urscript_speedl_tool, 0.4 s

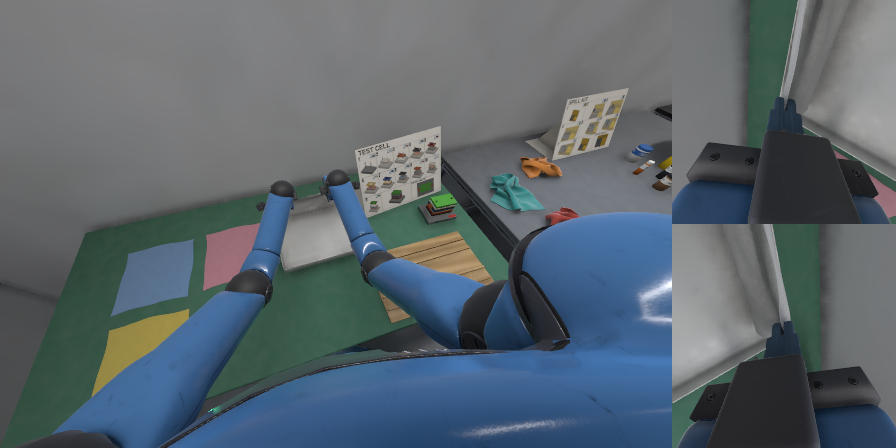R -33 698 664, -17 82 55, -25 -57 78, 3. L -207 698 612, -17 82 55, 25 57 -78, 2. Base. Head -17 54. Camera 1613, 0 81 58, 100 0 0

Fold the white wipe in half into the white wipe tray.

speedl(in_tool([0.000, -0.065, 0.003, 0.00, 0.00, 0.00]), a=5) # right
rq_move(241) # right
speedl(in_tool([-0.001, 0.066, 0.002, 0.00, 0.00, 0.00]), a=5) # left
rq_move(243) # left
set_base([0.000, 0.000, 0.000])
set_head([0.00, 0.00])
